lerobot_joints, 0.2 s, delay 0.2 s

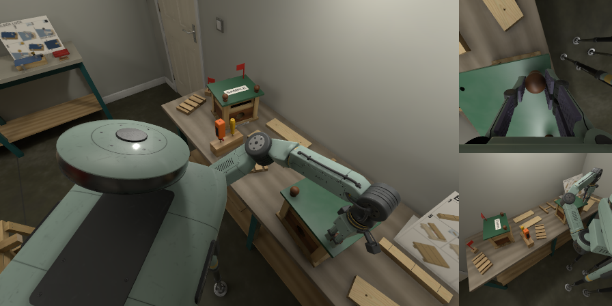R joints 50 121 83 73 -118 -104 -159, 211 -549 256, 0 0 -100, -51 86 0, 33. Torso joints 615. Base. Camera -102 -267 957, 63 16 -76, 24 -97 0
{"j1.pos": 49.5, "j2.pos": 120.5, "j3.pos": 83.4, "j4.pos": 73.4, "j5.pos": -117.9, "j6.pos": -103.8, "j7.pos": -158.9, "grip.pos": 27, "t1.pos": 615.0, "forward.pos": 0.0, "left.pos": 0.0, "turn_left.pos": 0.0}

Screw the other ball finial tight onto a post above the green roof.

{"j1.pos": 49.2, "j2.pos": 118.9, "j3.pos": 82.6, "j4.pos": 74.7, "j5.pos": -116.5, "j6.pos": -103.7, "j7.pos": -147.8, "grip.pos": 0, "t1.pos": 615.9, "forward.pos": -0.2, "left.pos": -0.1, "turn_left.pos": 0.0}
